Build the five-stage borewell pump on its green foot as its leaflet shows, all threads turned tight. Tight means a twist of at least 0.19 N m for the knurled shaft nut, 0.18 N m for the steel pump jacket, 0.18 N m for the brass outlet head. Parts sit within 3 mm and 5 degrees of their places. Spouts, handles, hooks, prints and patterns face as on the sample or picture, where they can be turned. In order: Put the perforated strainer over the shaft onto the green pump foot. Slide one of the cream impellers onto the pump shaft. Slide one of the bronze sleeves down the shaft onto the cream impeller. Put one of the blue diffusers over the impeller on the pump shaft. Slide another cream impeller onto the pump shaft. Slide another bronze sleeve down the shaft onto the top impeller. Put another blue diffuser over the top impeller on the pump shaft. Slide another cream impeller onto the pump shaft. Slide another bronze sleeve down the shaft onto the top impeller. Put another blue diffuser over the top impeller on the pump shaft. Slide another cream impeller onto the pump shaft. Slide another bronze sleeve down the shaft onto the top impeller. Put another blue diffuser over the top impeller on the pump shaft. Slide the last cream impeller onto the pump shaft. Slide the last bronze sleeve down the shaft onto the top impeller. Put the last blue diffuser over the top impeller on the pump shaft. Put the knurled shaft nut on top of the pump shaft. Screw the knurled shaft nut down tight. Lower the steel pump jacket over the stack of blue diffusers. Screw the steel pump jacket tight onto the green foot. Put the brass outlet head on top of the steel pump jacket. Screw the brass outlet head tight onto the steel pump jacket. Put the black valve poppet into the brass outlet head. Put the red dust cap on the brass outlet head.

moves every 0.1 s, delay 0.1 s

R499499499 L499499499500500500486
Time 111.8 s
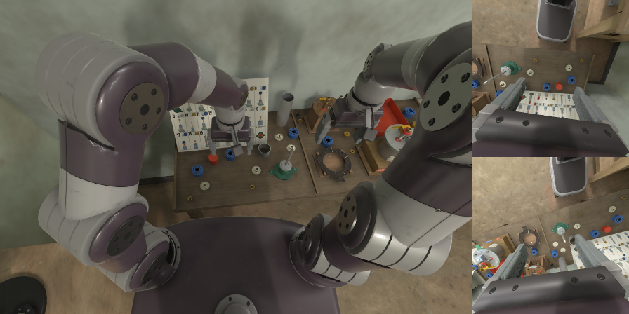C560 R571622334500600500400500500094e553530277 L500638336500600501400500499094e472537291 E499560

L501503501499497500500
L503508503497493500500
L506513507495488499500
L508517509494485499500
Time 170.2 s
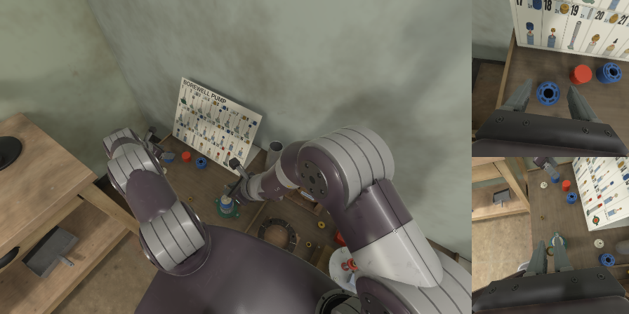C556 R497669329451581533557500582018e537558286 L421716405538581545577500436070e427620340 E524556

hold
R497499505 L501503499
R493500512 L501507500
R489501517 L501511500
R488502518 L500512499
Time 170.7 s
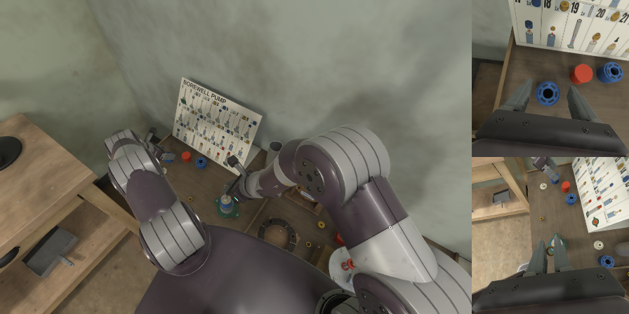C556 R495669332452581533557501582018e536559288 L421718406538581545577499436070e428622340 E524556

R493505512 L500511499
R498508504 L500508499
R500509499
R501510498 L501500498500499501477
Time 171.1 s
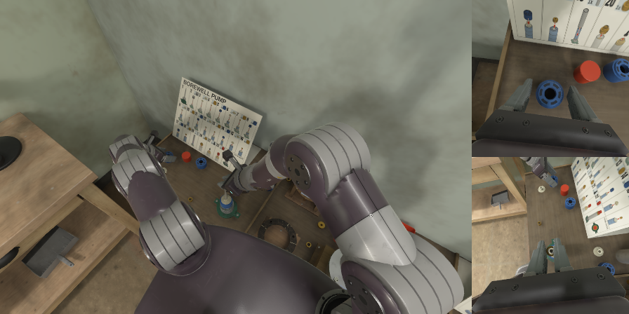C556 R492672338451581533557501582018e534563291 L421723405538581545577499436070e428628339 E524556

R501510499
R501512499
R500516499
R500521498 L500497499
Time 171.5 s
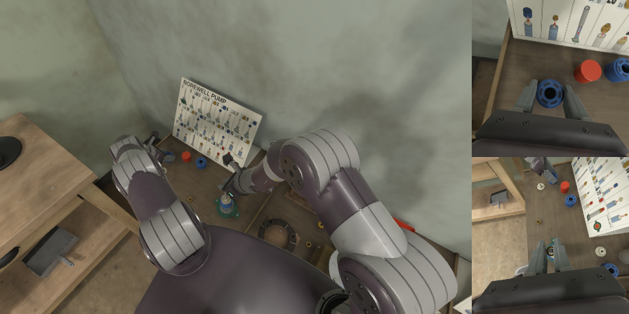C556 R492677338451581533557501582018e533567293 L421723405537581545578500437051e428628339 E524556

R500529498 L500492499
R501536498 L502485498501501500500
R501535498 L507477492500502500500
R501529499 L514470484500504500500
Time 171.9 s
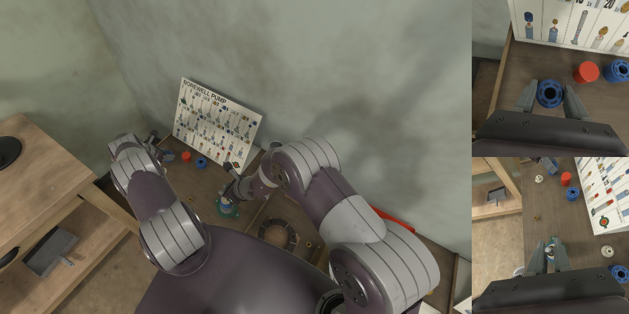C556 R492690338451581533557501583018e531578297 L421720405537581546577500437051e428624339 E524556

R501520498 L523469474500507499500
R501512498 L529472467499508499500
R501505498 L531474464499509499500
L533474464499510499500
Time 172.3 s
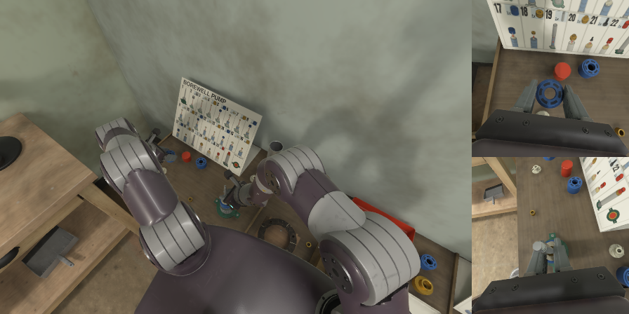C556 R492700337451581533557501582018e530587299 L429709396540581543572501431051e430606338 E524556

L532474464499509499500
L531475465500509499500
L530476467500509499500
L526479471499508499500
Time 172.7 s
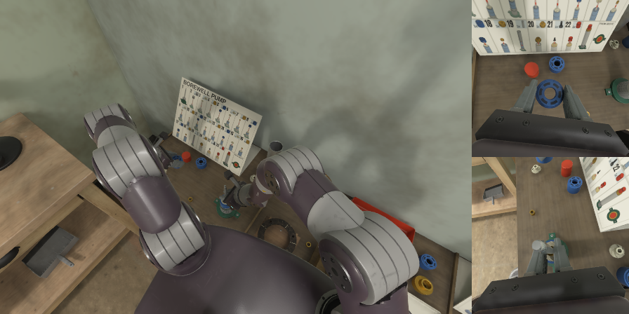C556 R492700338451581533557500582018e530587299 L442698381545581538563501422051e434590333 E524556

L520485478499506499500
L513490486500504500500
L507494493500502500500
hold
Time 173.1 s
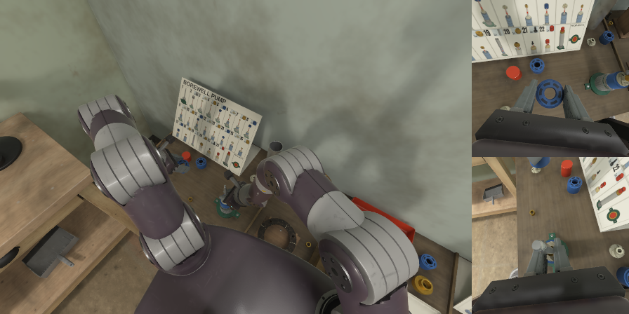C556 R492700338451581533557500582018e530587300 L450692372548581533556501417051e438582329 E524556

L501499498
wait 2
R501501499
hold
R501502499
hold
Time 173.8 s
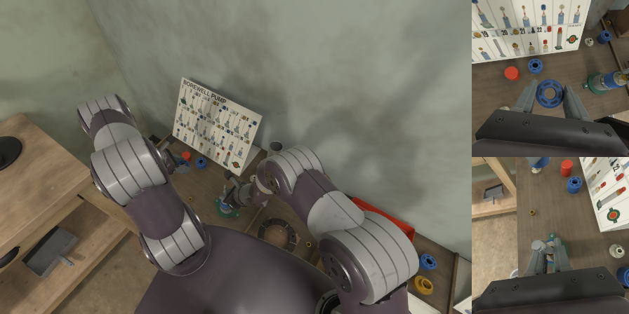C556 R492700338451581533557500582018e530587300 L451691371549581533556500417051e438581329 E524556

hold
R501502498500500500511 L504496495500501500500
L509492490500502500500
R500501499 L516486482500504500500
R501498499 L522481474500506500500
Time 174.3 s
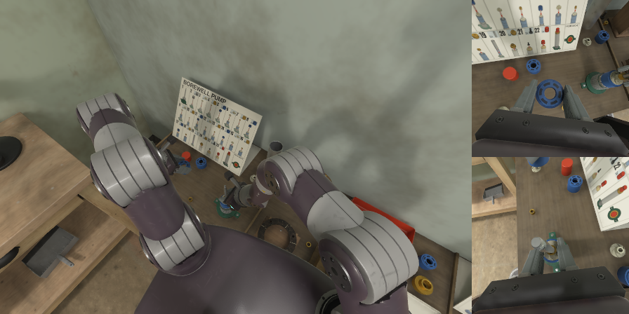C556 R492701337451581533557501582029e530588300 L453690369549581532555500416051e439580328 E524556

R505495496 L527477468500508499500
R509491493 L530475465499508499500
R517486489 L532474464499508499500
R524485490500500500503 L532474464500509499500
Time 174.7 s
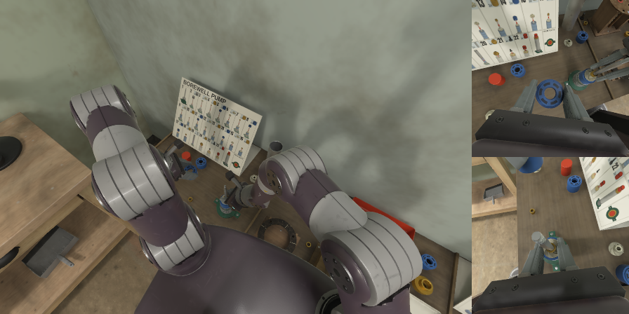C556 R494699336451581533557500582029e531586299 L463681357551581527546501411051e445569321 E524556

R526497506500502499500 L531474465500509499500
R524511524500503499500 L531475465499509499500
R522520534500503500500 L528477468499508499500
R521524538500503500500e509515511 L525480471499507499500e515479485
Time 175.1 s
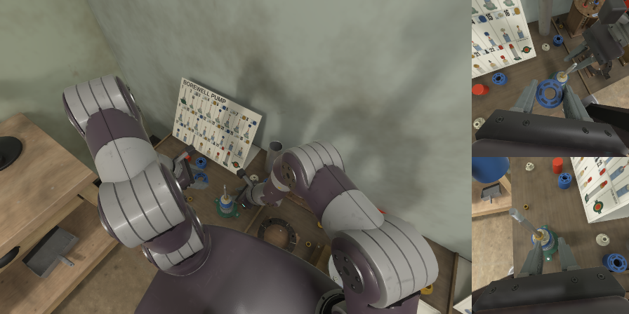C556 R503698339452581534559500581032e538585302 L476670342554581521535501406051e454558312 E524556

R521524538500504500500e507516506 L519485478500505499500e508484494
R521524538501504500500e508517505 L513490486500504499500e504489500
R521525539501503501500 L507494493e502495501
R520525539501503501500e514531524 Le500499500
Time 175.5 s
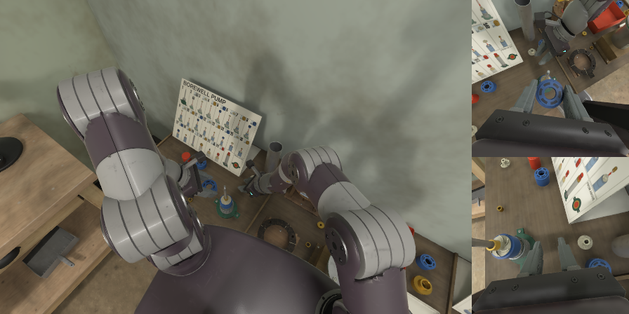C556 R512709356455581536563500578032e544598309 L484665332556581517528500404051e458552308 E524556

R519522535501504500500 L501499498
R517519530501504499500
R512513522
R508507514501502500500
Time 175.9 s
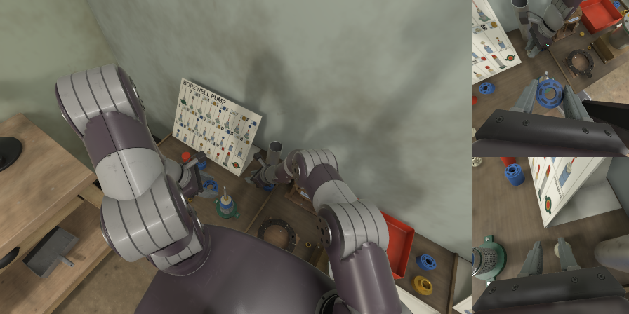C556 R520719370456581538566501575032e550611316 L484664331557581516527500404051e458551307 E524556

R504503507
hold
hold
hold
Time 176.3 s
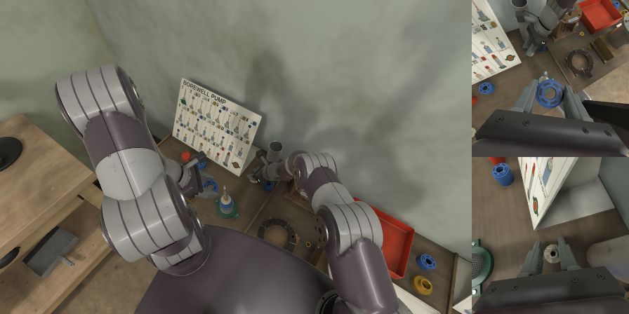C556 R522722375456581539567500574032e551615317 L484664332557581516527500404051e458551307 E524556

R503502498500498500500e500500501 L507500503e503499507
R505506496500497500500e504507501 L513500507
R504510496 L520501511500499501500e513502509
R502510497500499500500 L524502513e516503509
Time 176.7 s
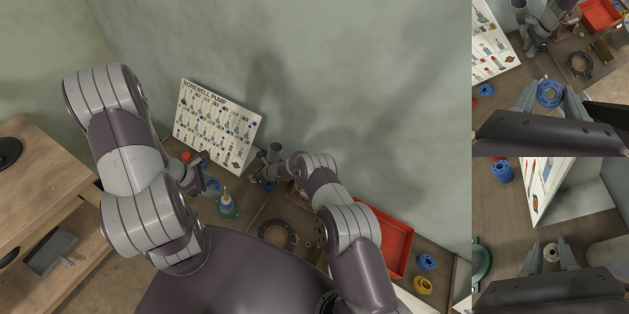C556 R523723374456581538566500575032e552616317 L487665333557581516527500404051e460551309 E524556

R501506498 L519504510e512506510
R500501499500500500481 L511508505
L505511501
L502513499
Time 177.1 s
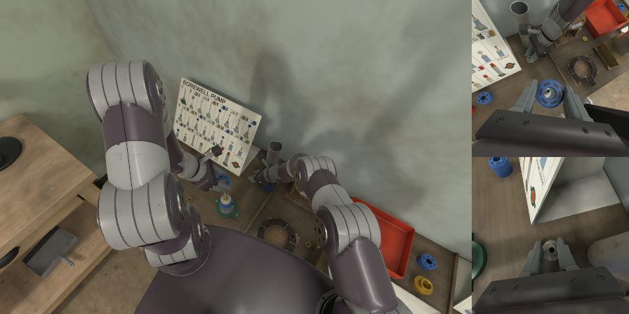C556 R523725374455581538565500576018e552619317 L495666338556581516528500404051e465553313 E524556

L501516499
R500498499501500500494 L500519499
R500494498 L500528498
R499489496 L500536498
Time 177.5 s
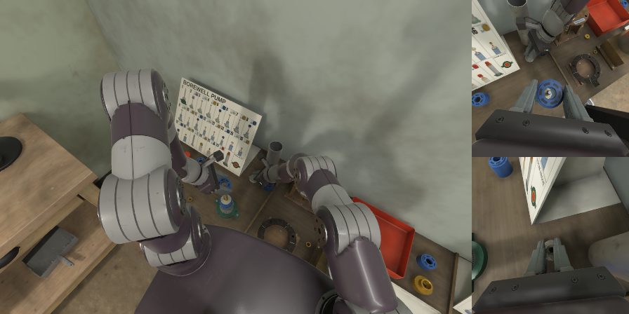C556 R523725374455581538565500576018e552618317 L495674338556581516528500404051e464559318 E524556

R497481493 L500539498
R496476492499499500500 L500537498
R497478493 L500529498
R498485494 L500519498
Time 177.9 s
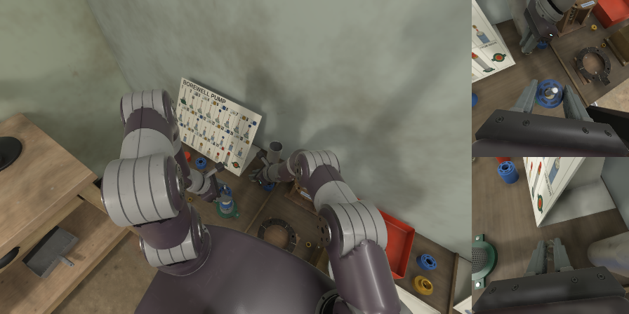C556 R522718372456581538565500576018e551610316 L495690338557581516528499404051e463575325 E524556

R499492496 L501509498
hold
L500499499
hold
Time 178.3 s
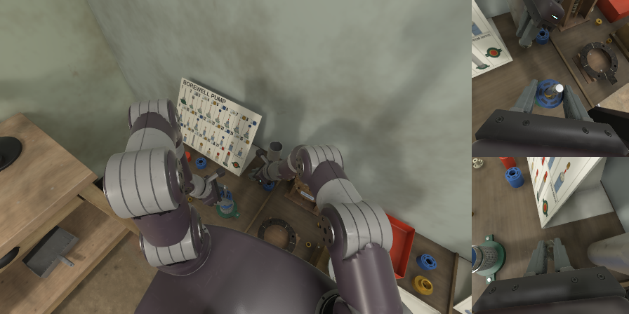C556 R521715370455581538564500576018e551606316 L496696338556581516528500404051e463581326 E524556

hold
R501499499 L501502499
L501505499
L500506499
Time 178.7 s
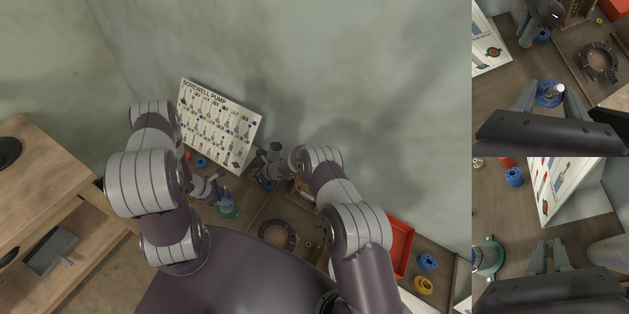C556 R521715371455581538564500576018e551606316 L496697338556581516528500404051e463581326 E524556

L500506499
hold
L501501498500500500519
hold
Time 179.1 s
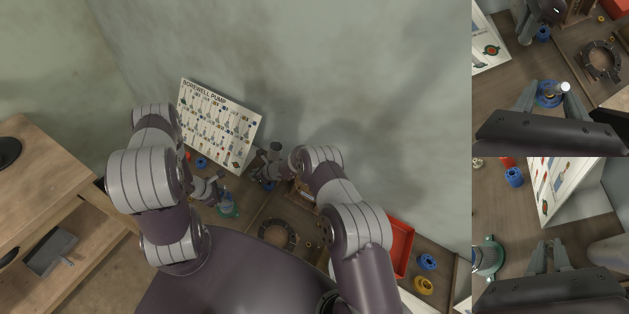C556 R521715370455581537564500576018e551606316 L495699338556581516528500404054e463584327 E524556

L500499499
hold
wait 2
R500498498 L500498498
R498495495 L496494497
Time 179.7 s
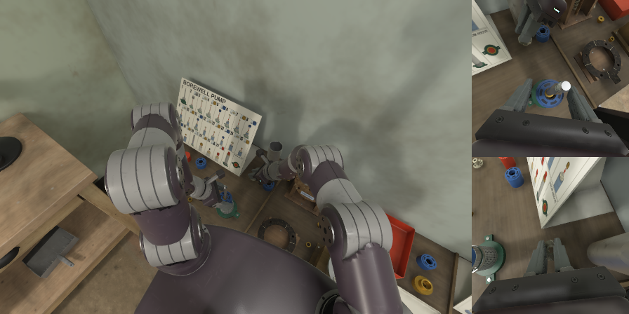C556 R521715370455581537564500576018e551606316 L495699338556581516528500404070e463584327 E524556

R496489490 L491488496
R492481483501498500500 L483480494
R488474476 L476477494
R485469471500498500500 L469492499
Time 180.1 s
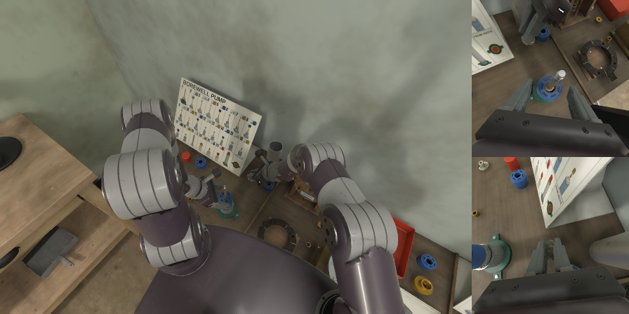C556 R519710367455581538564500577018e550601314 L491694337556581516528500404070e458579325 E524556

R484466468499497500500 L465512506
R482464467499497501500 L464528511
R482465467499497501500 L465535513500501500460
R483465467499497500500 L465537513500501500460
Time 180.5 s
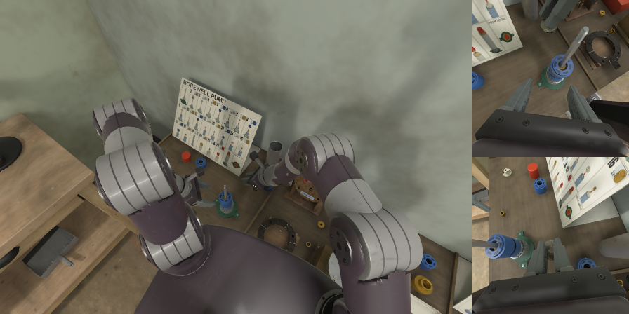C556 R513696354454581537562499579018e545585308 L477698339557581516528500404070e445582326 E524556

R484464466500497500500 L465537513501500501474
R483464466500497501500 L468534512
R483464466499497501500 L471531511
R484467469499497500500 L478523508500500501500
